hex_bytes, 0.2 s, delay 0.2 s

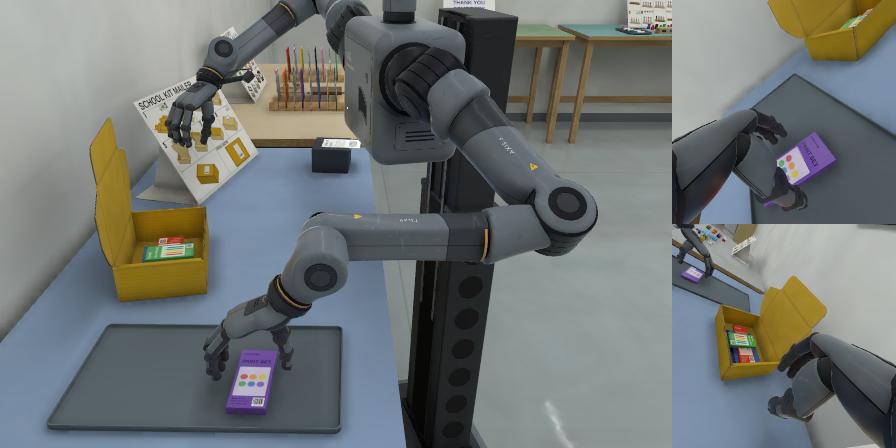R -333 415 1295, -9 98 -15, -54 -17 -83, 40, tips 17 19 124, 26 75 125, 6 75 125, -15 75 121. L -126 572 690, -2 100 4, 100 2 -6, 82, tips 17 3 123, 28 -95 125, 6 -96 125, -17 -96 121. Base. Camera 1470, 0 44 90, 100 0 0

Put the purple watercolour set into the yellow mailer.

80080080080080080096D8008008008008008008008008008008008007EE7ED8148008008002FD8027C47FF80181E7FD8008008008058347FF800800800
